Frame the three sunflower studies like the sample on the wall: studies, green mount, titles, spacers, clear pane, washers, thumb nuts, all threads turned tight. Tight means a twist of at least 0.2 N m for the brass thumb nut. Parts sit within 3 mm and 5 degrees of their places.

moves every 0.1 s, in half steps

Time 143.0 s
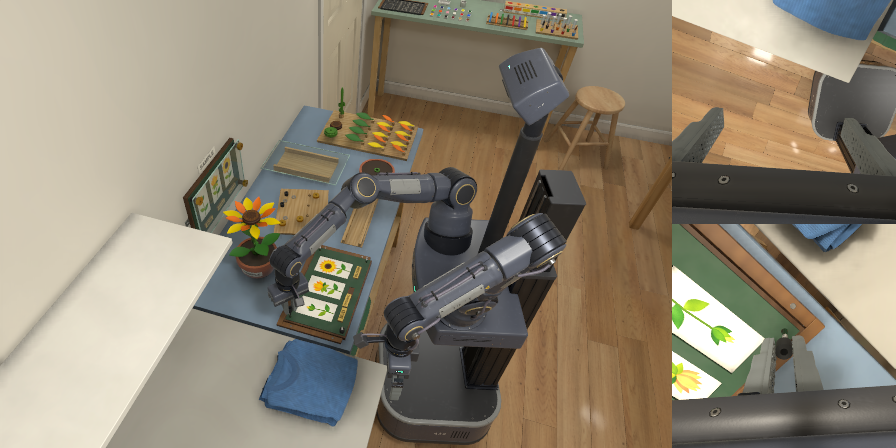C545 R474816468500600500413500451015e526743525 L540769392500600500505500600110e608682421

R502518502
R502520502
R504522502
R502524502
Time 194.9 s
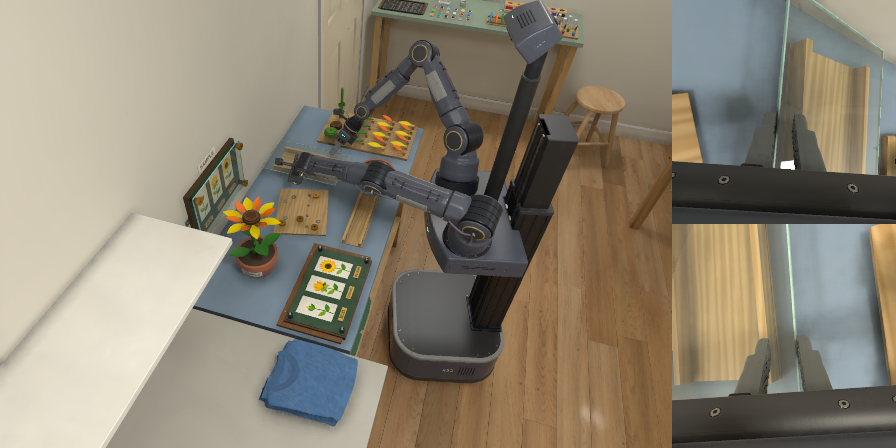C545 R507822669447584489532531589025e591714677 L467822636472572563527443578016e543756554

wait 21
R499498494502498500525 L506498501500502500516
hold
hold
hold
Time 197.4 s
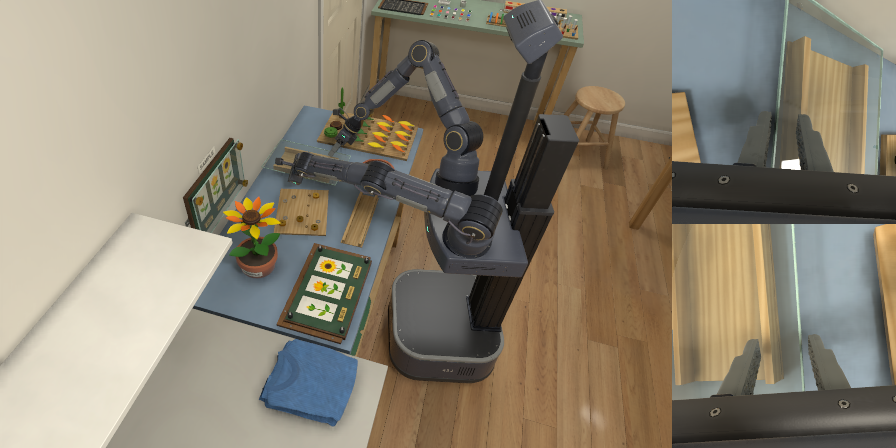C545 R507822669447584489531531590050e590713676 L467822637472572563527443577030e543757554

hold
hold
R504492499 L505492493
R514478502 L508480483
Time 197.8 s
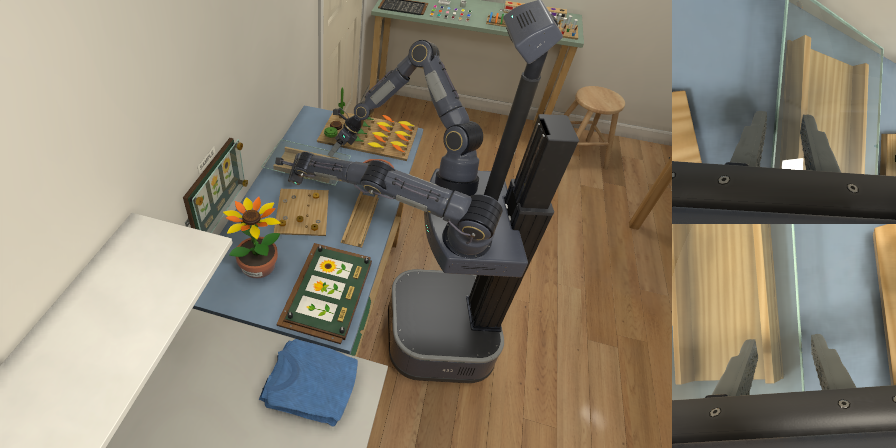C545 R507822669447584489531531590050e590713676 L467822637473572563527443577032e543756554

R522466503 L511468473
R526462503 L514466471
R520470500 L513472475
R512482501 L508486485
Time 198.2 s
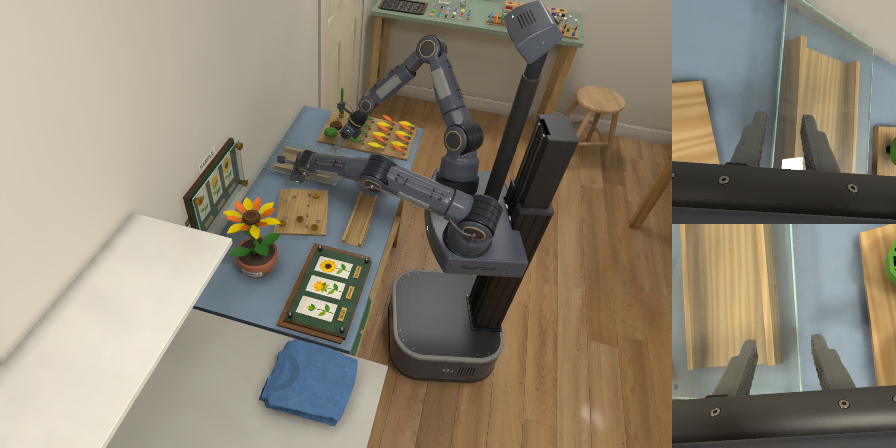C545 R511815670447584490531531590050e596708675 L469816632472572563527443577032e542745548

R504494499
hold
L502496498
R502498498500500500503 L502496498500500500504
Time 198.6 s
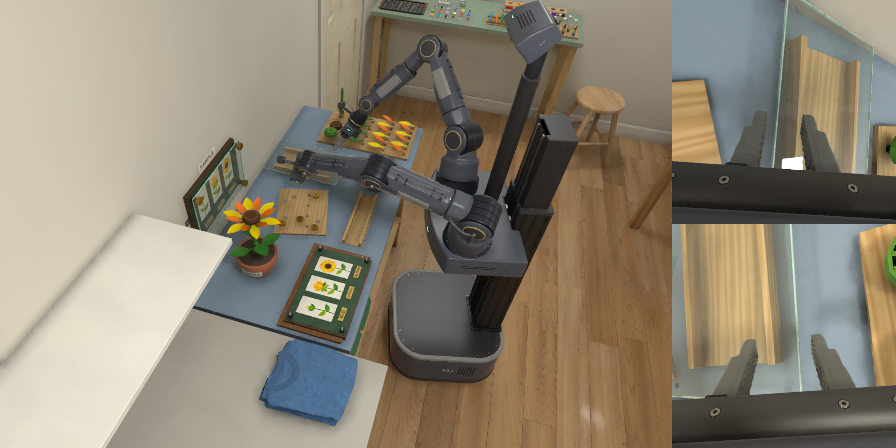C545 R512815670447584489531531590050e597708675 L470816631472572563527443577032e542744547

hold
hold
hold
hold
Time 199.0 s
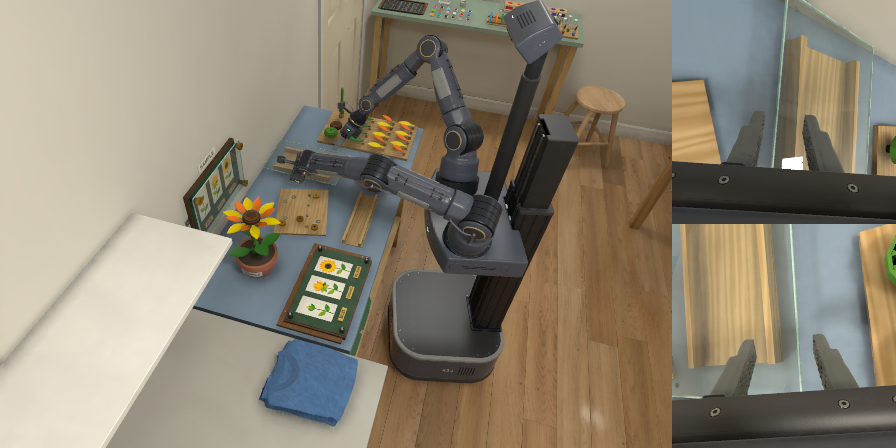C545 R512815670447584489531531590053e597708675 L470816631473573563527443577036e542744547

hold
hold
R495510495500502502500 L497508508
R489522493500504502500 L494518517500502500500
R487528492500504500500 L493524521
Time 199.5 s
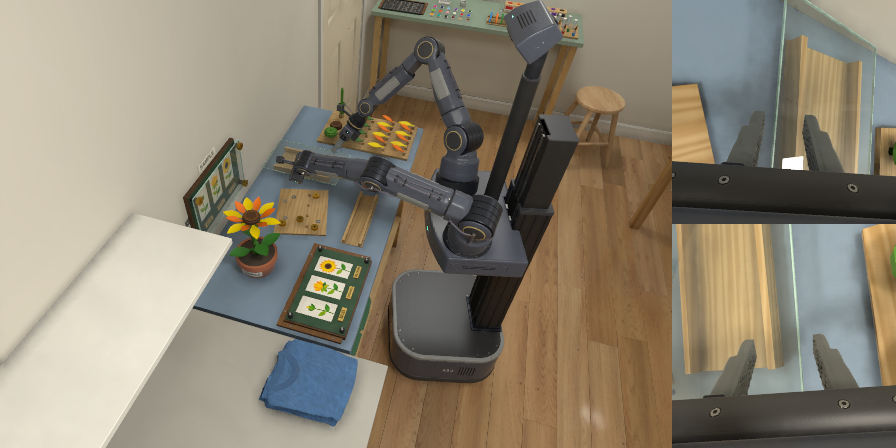C545 R510818669446584490532531589053e595710675 L468819634473573563528443577036e542748550

R487524492500502500495 L492520517500502500495
R489518495 L494516513
R492512497 L499512510
R496506498502500500496 L501506506
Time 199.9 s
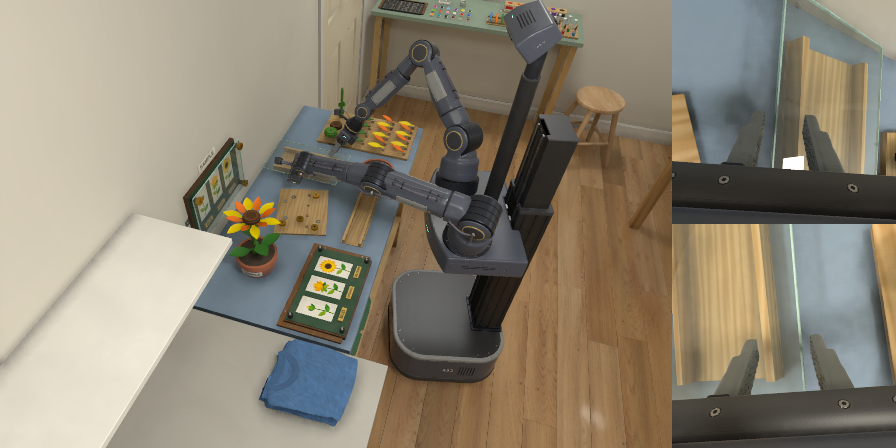C545 R508822669446584490533531589048e590713676 L467822637474573563528443577036e543757554

hold
R500498498500500500500 L502496498502500500496
R502498498500500500495
R502498498 L502498496500500500495
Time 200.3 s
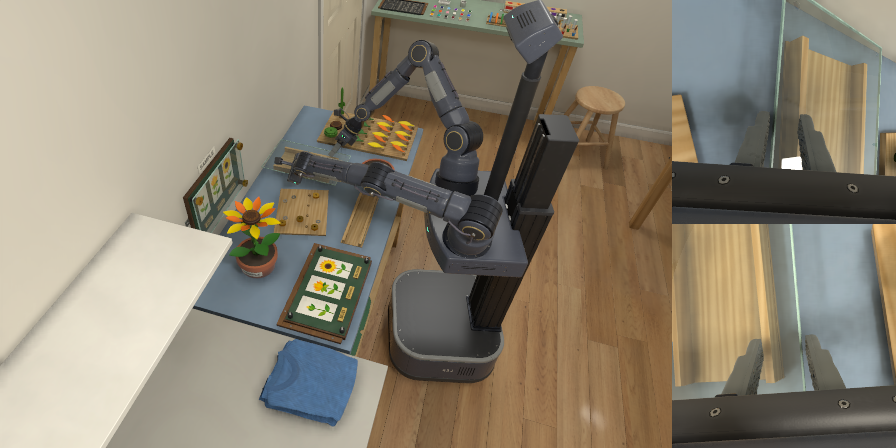C545 R507822669447584491533531589039e590713675 L467822637474572564528442577022e543758555

R502496498500500500495 L502498496
L502498498500500500495
R502498498500500500495
L504496499500500500495
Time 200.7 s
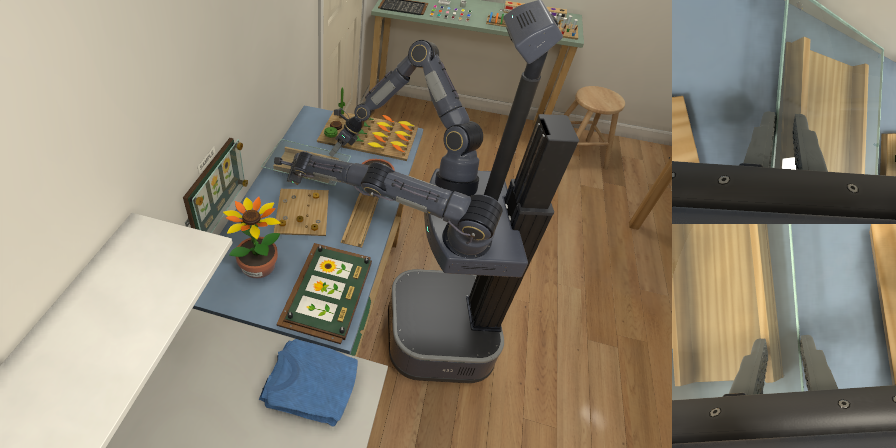C545 R508822669447584491533531589031e590713675 L467822637474573564528443577016e543759555

R500498496500500500495
hold
hold
R499498494500498502495 L506498499502500500495
hold
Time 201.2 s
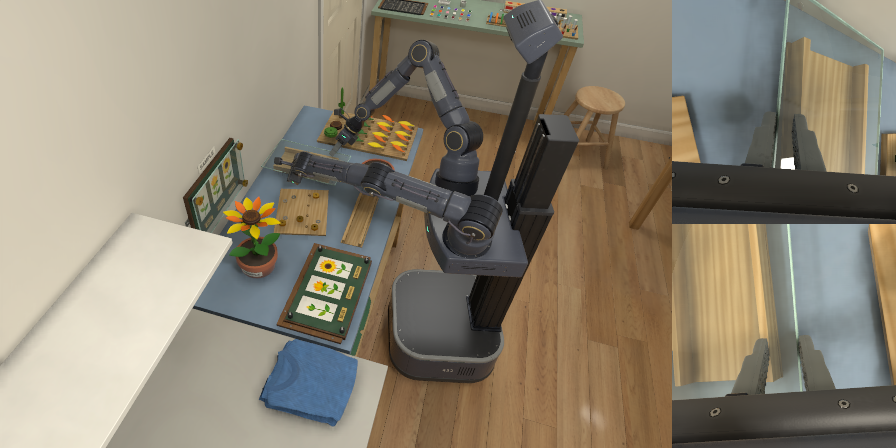C545 R508822669447584491533531589028e590713675 L467822637474573563528443577016e543758554

L506496501500500500500
R499498494502500500500
R499498496502500500505
L506498501
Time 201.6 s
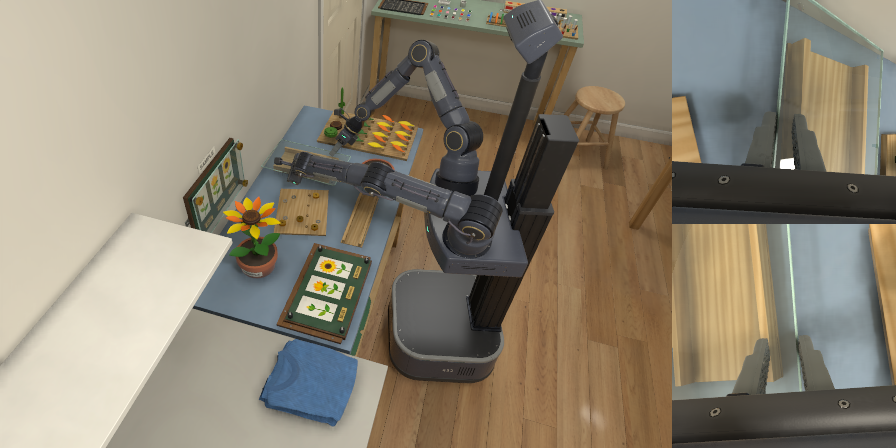C545 R508822669447584491534531589027e590713675 L466822637473572564528443577015e543758554

hold
hold
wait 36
R499498494500498500524 L506498501500500500517
hold
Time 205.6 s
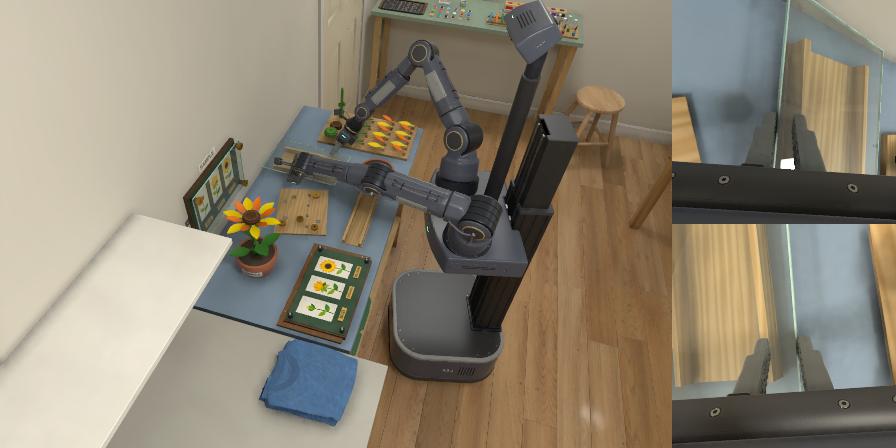C545 R508822669447584491534531589026e590713675 L466822637473572564528443577015e543758554

hold
L508496501
hold
hold
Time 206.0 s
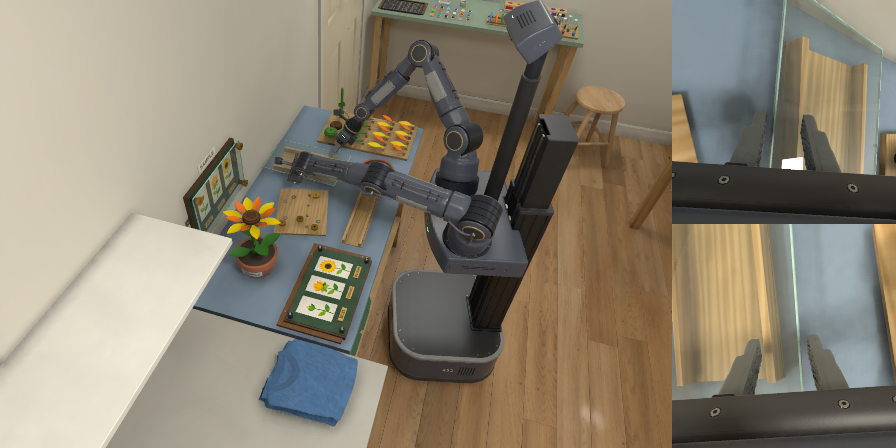C545 R507822668447584490533531589042e590713675 L467822637473572564528443577032e543758555

hold
hold
R506492501 L505492493
R516476502 L508480481
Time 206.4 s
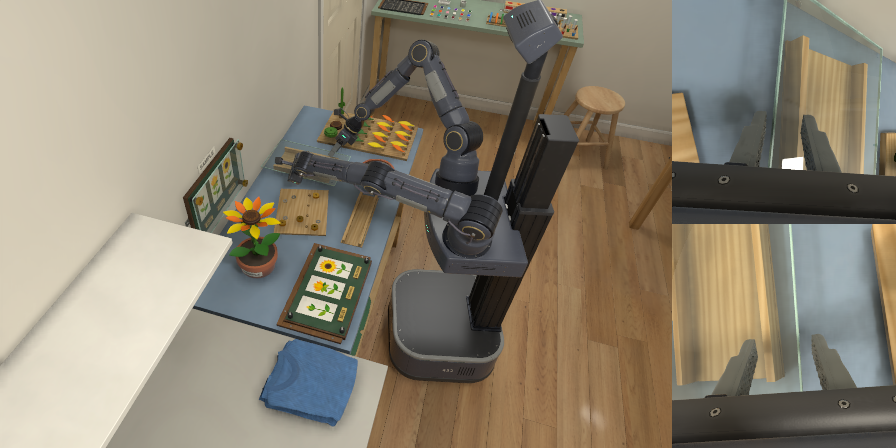C545 R508821669447584490533531589050e590713675 L467821637473572563528443577032e543757554

R524466501 L511470473
R524462501 L514466469
R518472500 L513474475
R510482501
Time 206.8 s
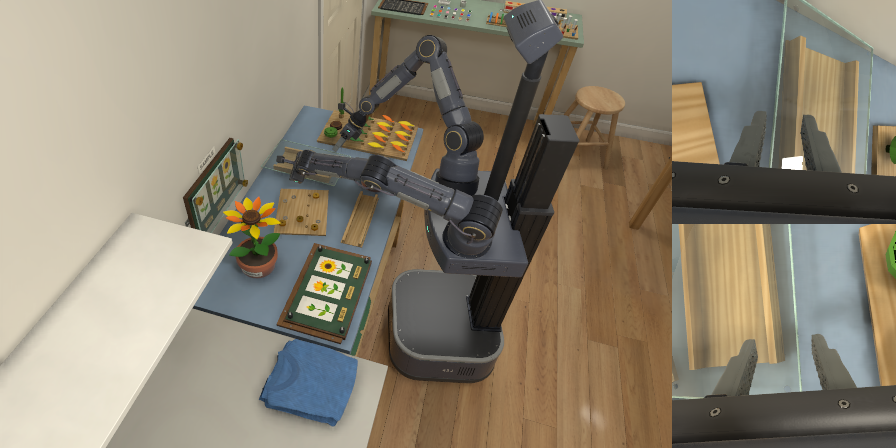C545 R512815669447584490533531589050e596708674 L469816632473572564528443577032e542746548

hold
hold
hold
R502498496502500502503 L502498498500502500503
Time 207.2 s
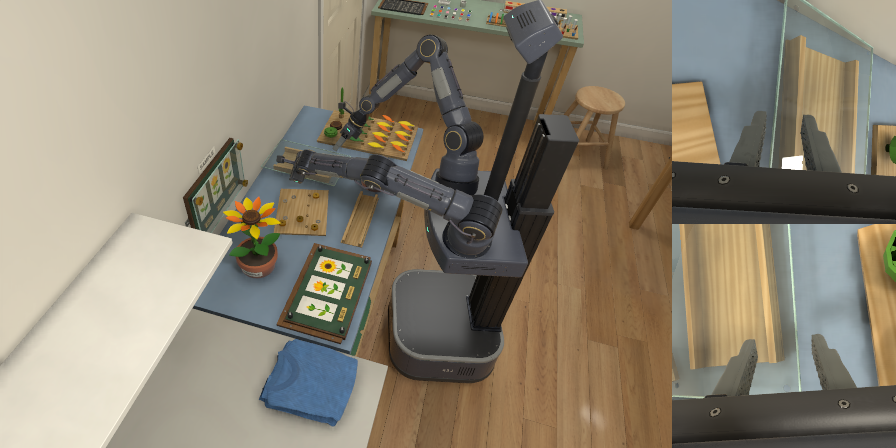C545 R512815669447584490533531589050e597707674 L469816632473572564528443577032e542745547

hold
R502498498500500500500
hold
hold
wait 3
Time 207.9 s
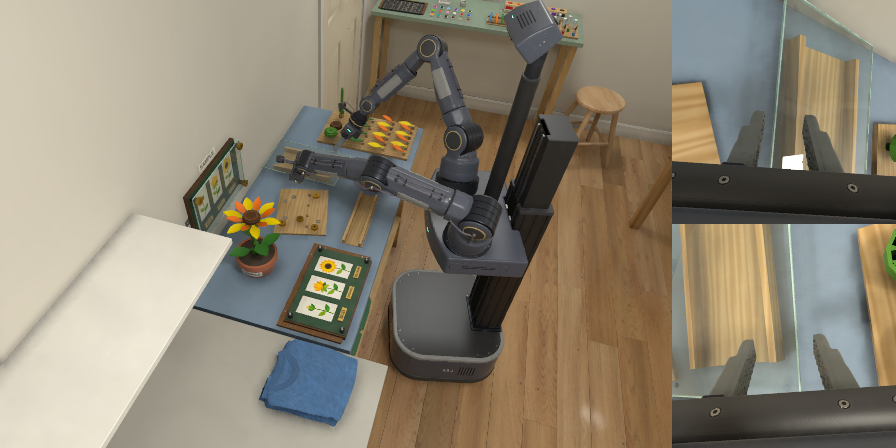C545 R512815669447584490533531589053e597707674 L469816632474573564528443577035e542746547

R495510495 L497506506
R487522492500502500500 L492516515500502500500
R483526492 L490524519
R483524492500502500495 L492522517500502500495
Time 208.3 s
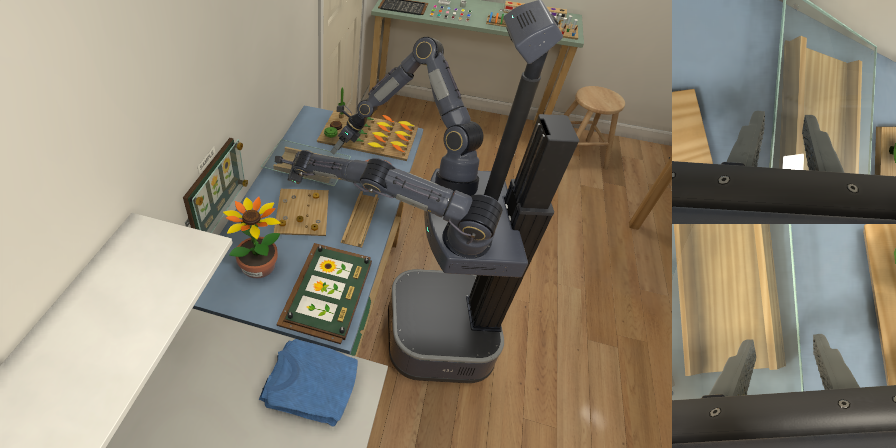C545 R510819668447584491534531589053e593710674 L468819635475573564529443577035e542753551

R489518495 L494516513
R492514497 L497510510
R496506500502500500496 L501504504
L504500500502500502496
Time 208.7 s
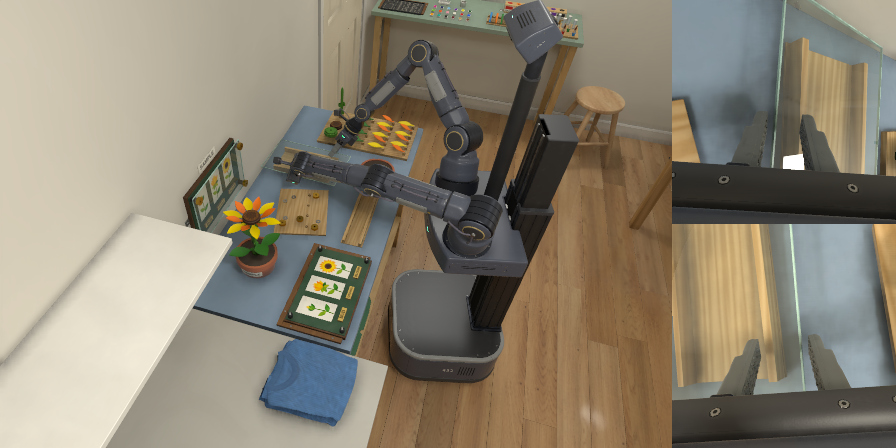C545 R507822668447584491534531589044e589712674 L466822637475573564529443577030e544761555

hold
R502498498500500502495 L502498496500500500495
R502498498
R502498498500500500495 L502498498500500500495
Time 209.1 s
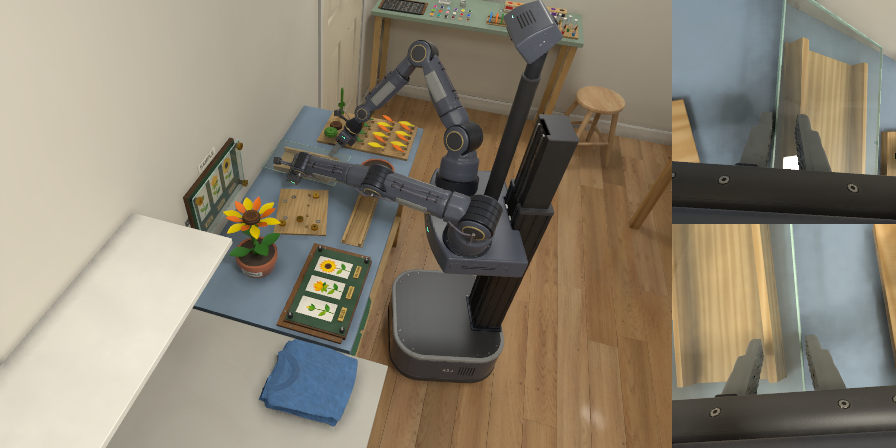C545 R507822668446584491534531589039e589712675 L466822637475573564530443576021e544761555

hold
R500496498500500500495 L502496496500500500495
hold
R500498496500500500495 L506498499500500500495
